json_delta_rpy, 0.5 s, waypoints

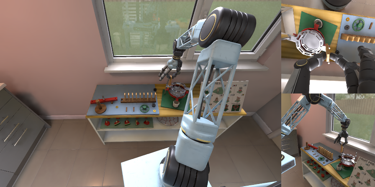R 713 -303 290, 0 3 -100, 20 98 3, 4, tips 0 -16 175, 30 100 175, 0 12 177, -30 94 176. Camera 17 181 918, 66 -19 -72, -28 -96 0

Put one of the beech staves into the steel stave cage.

{"arm": {"position": {"x": -28.6, "y": -160.6, "z": -11.8}, "rotation": {"roll": 1.0, "pitch": 0.0, "yaw": 1.1}, "grip": 0.00, "thumb": {"thumb_x": 0.0, "thumb_y": 12.3, "thumb_z": -5.5}, "index": {"index_x": 0.0, "index_y": 0.2, "index_z": -0.1}, "middle": {"middle_x": 0.0, "middle_y": -19.5, "middle_z": -9.1}, "ring": {"ring_x": 0.0, "ring_y": 0.6, "ring_z": 0.2}}}
